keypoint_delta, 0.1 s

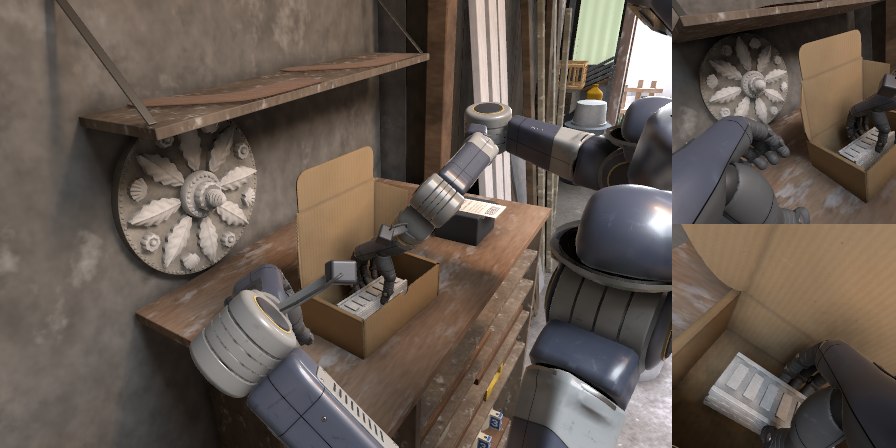R 38 511 775, -6 100 -7, -75 0 67, 45, tips 15 17 124, 20 77 125, 4 77 125, -13 76 122, -27 73 109. L -76 379 530, 26 82 52, 44 38 -82, 56, tips 15 -11 125, 21 -82 125, 4 -82 125, -13 -83 122, -27 -85 109. Base. Camera 559, -2 42 91, 100 6 0

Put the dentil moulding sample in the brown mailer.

R500503501504501496497501502t500498500i500502500m500503500r500503500l500503500 L500501500t500500500i500500500m500500500r500500500 B500500500
